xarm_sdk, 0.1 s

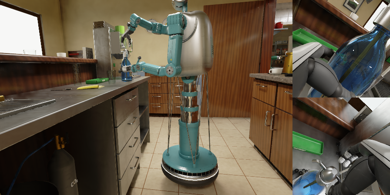R 520 74 1200, 0 0 -100, 97 -22 0, 61, tips 15 10 124, 21 85 125, 4 85 125. L 532 74 991, 55 -79 -25, -82 -57 0, 89, tips 15 6 124, 21 -98 126, 4 -98 125. Base. Camera -274 1358 1026, 43 -89 -18, -90 -43 -4
right.set_servo_cartesian([519.7, 73.8, 1200.3, -179.8, 0.1, 77.0])
right.set_gripper_position(536)
right.move_thumb(15.1, 9.8, 124.5)
right.move_index(20.7, 85.4, 125.4)
right.move_middle(4.3, 85.3, 125.1)
left.set_servo_cartesian([532.3, 73.8, 991.4, 179.7, -75.5, -54.9])
left.set_gripper_position(790)
left.move_thumb(14.9, 6.1, 124.4)
left.move_index(21.2, -97.9, 125.7)
left.move_middle(4.0, -98.3, 125.3)
base.move(0.0, 0.0, 0.0)

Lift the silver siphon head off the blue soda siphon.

right.set_servo_cartesian([525.4, 72.8, 1193.3, -179.8, 0.1, 77.0])
right.set_gripper_position(511)
right.move_thumb(15.1, 11.8, 124.5)
right.move_index(20.7, 83.4, 125.5)
right.move_middle(4.3, 83.8, 125.3)
left.set_servo_cartesian([532.3, 73.5, 991.3, 180.1, -75.5, -55.5])
left.set_gripper_position(659)
left.move_thumb(15.1, -30.4, 125.4)
left.move_index(20.0, -73.3, 126.5)
left.move_middle(4.1, -85.8, 125.3)
base.move(-0.2, 0.1, 0.0)
